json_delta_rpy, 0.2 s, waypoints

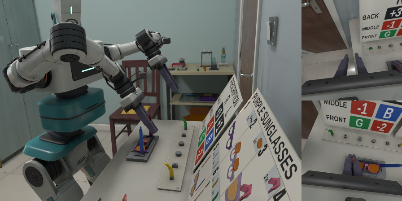R 424 -20 48, 52 8 -85, 17 -99 1, 4. L 435 213 153, 50 7 -87, 16 -99 1, 27. Base. Camera 784 -831 438, -39 87 -29, 92 39 -6

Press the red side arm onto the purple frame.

{"right": {"position": {"x": 0.0, "y": -1.4, "z": -10.9}, "rotation": {"roll": 0.2, "pitch": 1.0, "yaw": 0.0}, "grip": 0.00}, "left": {"position": {"x": 2.8, "y": 0.3, "z": -0.6}, "rotation": {"roll": 0.0, "pitch": 0.2, "yaw": 0.0}}, "base": {"forward": -0.1, "left": -0.1, "turn_left": 0.0}}
